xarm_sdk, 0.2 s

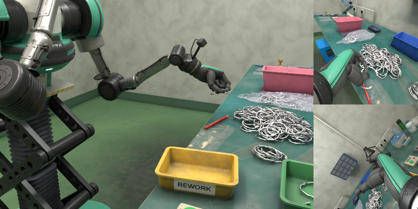R 467 -27 483, 73 69 1, 69 -72 -7, 96, tips 15 -12 123, 21 106 124, 4 106 125, -13 107 122, -28 104 102. L 606 313 107, 63 -25 -73, -39 -92 -1, 0, tips 18 -38 106, 19 -52 109, 6 -45 63, -10 -43 56, -22 -41 51. Camera 786 -670 385, -40 86 -31, 91 42 0
right.set_servo_cartesian([466.6, -27.0, 482.6, -83.0, -86.2, -53.6])
right.set_gripper_position(850)
right.move_thumb(14.9, -12.0, 123.1)
right.move_index(21.1, 105.6, 124.2)
right.move_middle(3.9, 106.3, 125.3)
right.move_ring(-12.6, 106.7, 121.6)
right.move_little(-28.1, 104.4, 102.2)
left.set_servo_cartesian([605.7, 312.7, 107.4, -179.0, -42.9, -23.3])
left.set_gripper_position(0)
left.move_thumb(17.9, -38.2, 106.5)
left.move_index(18.9, -52.3, 108.5)
left.move_middle(6.5, -45.4, 62.6)
left.move_ring(-10.1, -43.4, 55.8)
left.move_little(-21.8, -41.4, 51.0)

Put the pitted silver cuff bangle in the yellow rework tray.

right.set_servo_cartesian([466.9, -27.1, 482.4, -83.3, -86.2, -53.4])
left.set_servo_cartesian([610.9, 259.1, 113.7, -179.4, -43.1, -32.3])
left.set_gripper_position(4)
left.move_thumb(20.4, -56.2, 94.5)
left.move_index(23.5, -34.3, 94.5)
left.move_middle(6.5, -45.5, 62.6)
left.move_ring(-10.3, -43.7, 55.6)
left.move_little(-21.4, -41.4, 51.1)
